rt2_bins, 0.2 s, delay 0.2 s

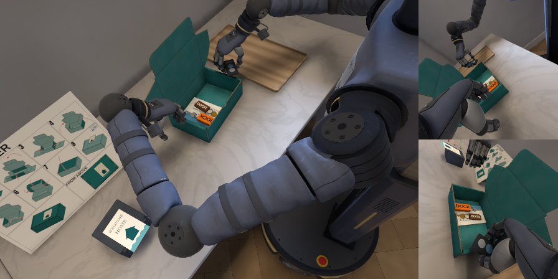R 499 -125 122, 0 1 -100, 70 71 1, 35, tips 15 20 124, 21 70 125, 3 70 125, -13 69 122, -27 65 109. L 511 214 169, 0 -1 -100, 17 99 -1, 54, tips 15 -12 125, 21 -81 125, 4 -81 126, -12 -81 121, -28 -84 110. Base. Camera 115 508 811, 36 -40 -84, -86 -50 -13

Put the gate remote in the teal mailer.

0 133 140 125 128 127 144 202 128 128 128 128 128 128 128 128 128 128 128 128 128 128 128 128 128 128 128 128 128 113 128 128 128 128 128 128 128 128 128 128 128 128 128 128 128 128 128 128
